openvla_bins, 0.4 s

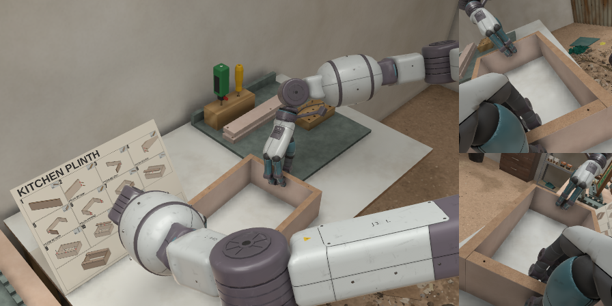R 158 72 1481, 15 84 52, -65 48 -59, 12, tips 21 42 153, 34 74 154, 10 74 155. L -88 255 1256, 15 83 53, -64 49 -59, 12, tips 22 -40 153, 31 -71 155, 5 -73 154. Base. Camera 1078, 0 -77 -63

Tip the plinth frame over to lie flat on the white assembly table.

128 128 128 128 128 128 30 126 106 136 130 139 132 129 141 134 129 128 128 128 128 128 30 127 152 137 129 110 135 127 120 131 128 128 128
